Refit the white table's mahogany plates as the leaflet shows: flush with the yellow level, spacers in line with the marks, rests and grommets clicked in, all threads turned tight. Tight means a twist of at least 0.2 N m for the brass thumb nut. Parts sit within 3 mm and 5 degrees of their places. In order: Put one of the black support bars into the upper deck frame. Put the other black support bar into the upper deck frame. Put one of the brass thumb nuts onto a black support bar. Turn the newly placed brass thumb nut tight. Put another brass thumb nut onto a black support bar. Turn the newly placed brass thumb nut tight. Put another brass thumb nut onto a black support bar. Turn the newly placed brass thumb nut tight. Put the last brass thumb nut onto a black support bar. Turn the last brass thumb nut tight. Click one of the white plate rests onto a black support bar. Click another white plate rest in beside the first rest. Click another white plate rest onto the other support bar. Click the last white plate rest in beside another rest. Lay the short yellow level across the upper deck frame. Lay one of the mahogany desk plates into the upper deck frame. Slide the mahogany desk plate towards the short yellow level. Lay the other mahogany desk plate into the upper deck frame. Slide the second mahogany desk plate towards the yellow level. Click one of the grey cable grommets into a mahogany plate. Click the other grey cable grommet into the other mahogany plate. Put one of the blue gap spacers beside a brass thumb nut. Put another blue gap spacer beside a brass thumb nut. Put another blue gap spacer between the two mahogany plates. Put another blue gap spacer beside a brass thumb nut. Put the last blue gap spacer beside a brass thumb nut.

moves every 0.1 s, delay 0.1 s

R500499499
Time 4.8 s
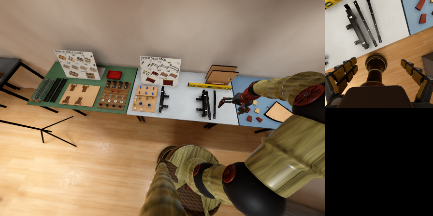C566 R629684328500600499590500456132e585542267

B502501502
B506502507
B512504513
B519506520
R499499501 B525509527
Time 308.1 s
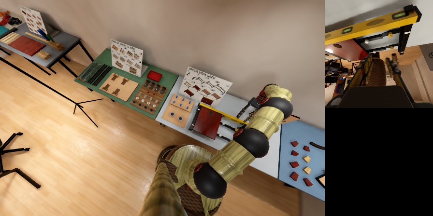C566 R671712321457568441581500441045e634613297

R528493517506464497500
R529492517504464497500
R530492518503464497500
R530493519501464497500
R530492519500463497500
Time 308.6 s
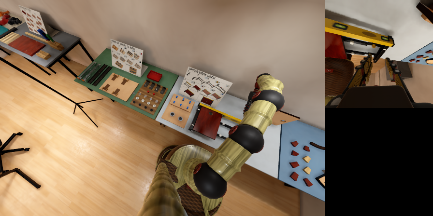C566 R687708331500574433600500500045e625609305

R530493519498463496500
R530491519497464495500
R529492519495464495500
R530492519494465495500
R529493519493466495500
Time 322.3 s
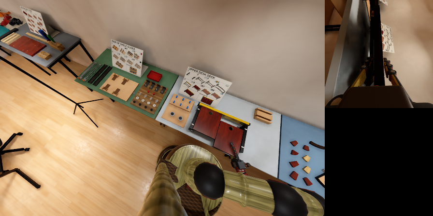C566 R651743271485500599500400500028e655639204

R497498498
R492498492
R485498485
R478499478
R474499474
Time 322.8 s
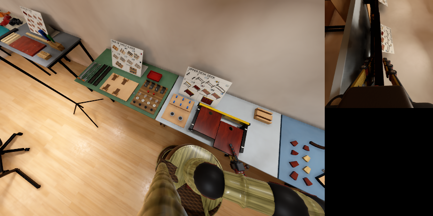C566 R647743267485500599500400500028e653639200

R477498477
R483498483
R490498492
R496499497
hold
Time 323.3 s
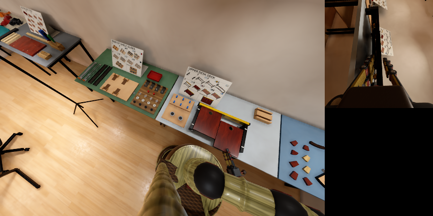C566 R639743259485500599500400500028e650639190

R499499500500500500472
hold
hold
hold
hold
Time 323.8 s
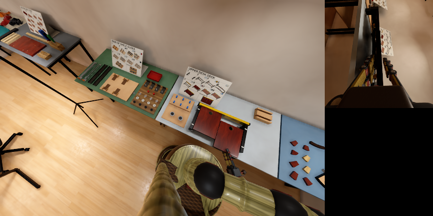C566 R639743259485500599500400500027e650639190

hold
hold
hold
hold
hold
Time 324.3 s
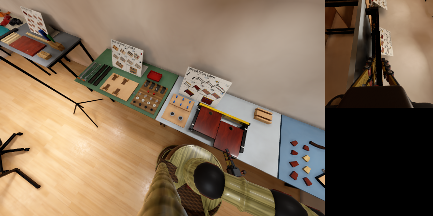C566 R639743259485500599500400500016e650639190

hold
hold
R503499507
R507499515
R511499522
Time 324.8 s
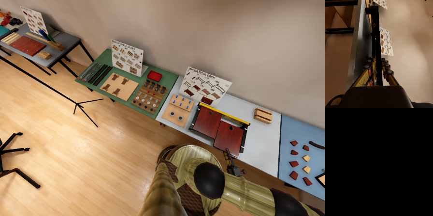C566 R640743261485500599500400500016e650639191

R513499525500499500500
R512499523
R510499519
R507499514
R505499511
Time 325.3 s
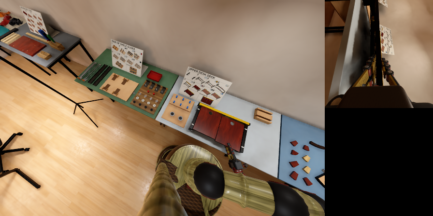C566 R646743271484500599500400500016e654638202

R503499507
R501499503
hold
hold
R500499500
R499499498
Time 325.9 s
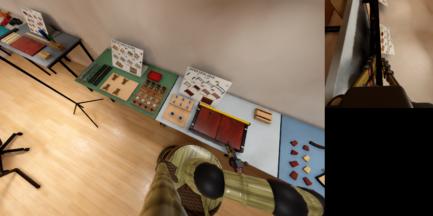C566 R647743273484500599500400500016e655639206

hold
hold
R500499498
hold
R501499497
hold
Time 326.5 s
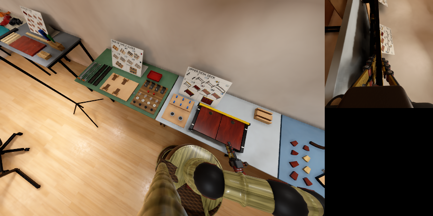C566 R647743272484500599500400500016e655639205

hold
hold
R499499499500501500512
hold
hold
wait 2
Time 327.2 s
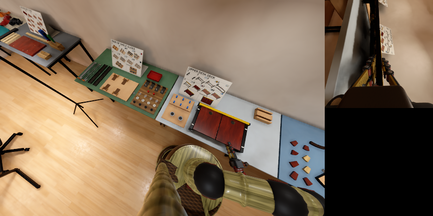C566 R647743272484500599500400500018e654639204

hold
R499498498
R499498490
R499498480
R499499469
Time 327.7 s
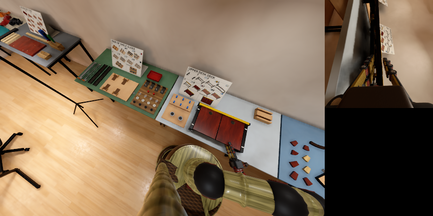C566 R647743271484500599500400500028e654639203

R498499464
R498499468
R498498477
R499498489
hold
